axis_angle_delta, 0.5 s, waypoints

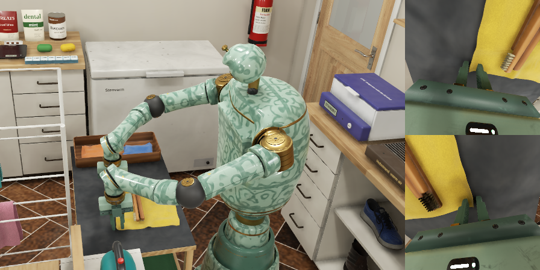R 552 -102 13, 0 0 -100, 100 -7 0, 18. L 559 107 13, -6 0 -100, -100 5 6, 19. Base. Camera 712 1371 1132, -28 -82 -50, -96 28 8

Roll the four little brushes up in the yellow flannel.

right position: -0.4 0.0 -0.1; rotation: 0.10 0.99 -0.01 1.4; gripper: 0.9
left position: -0.6 0.0 -0.2; rotation: 0.05 1.00 0.05 0.7; gripper: 1.1
base: 0.0 0.0 0.0
